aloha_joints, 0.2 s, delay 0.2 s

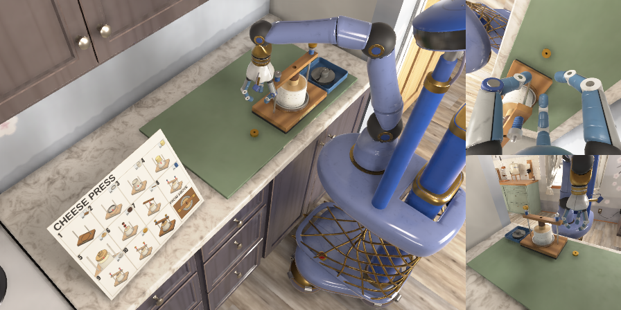R joints -33 12 -6 92 1 77 25, 436 197 205, -1 0 -100, 100 3 -1, 44, tips 0 -30 146, 26 15 146, -26 15 147. Torso joints 508. Base. Camera -229 1039 1231, 43 -45 -78, -74 -68 -1
[-0.569, 0.201, -0.102, 1.601, 0.021, 1.349, 0.431, 0.31, 0.000, -0.030, 0.146, 0.026, 0.015, 0.146, -0.026, 0.015, 0.147, 0.508, 0.000, 0.000, 0.000]

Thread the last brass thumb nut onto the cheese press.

[-0.518, 0.288, -0.008, 1.791, 0.002, 1.062, -0.152, 0.31, 0.000, -0.029, 0.147, 0.026, 0.014, 0.146, -0.026, 0.015, 0.147, 0.508, 0.000, 0.000, 0.000]
